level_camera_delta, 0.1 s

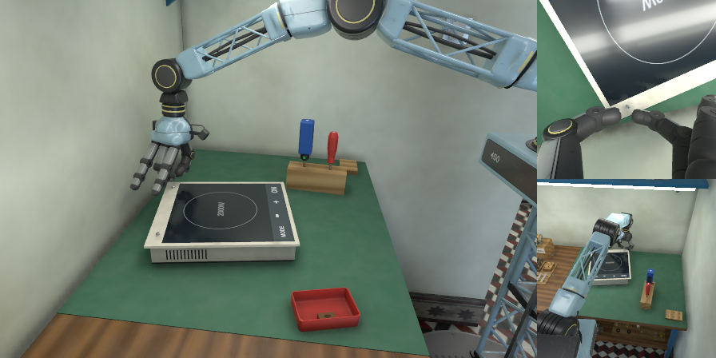R -244 453 942, -3 100 -7, -38 -8 -92, 14, tips 0 -20 158, 30 121 161, 0 18 160, -30 125 157. Base. Camera 557, 2 43 90, 100 -4 0

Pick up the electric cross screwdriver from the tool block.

R511493506500511500500t500500500i500505495m500499500r500500500 B500500500
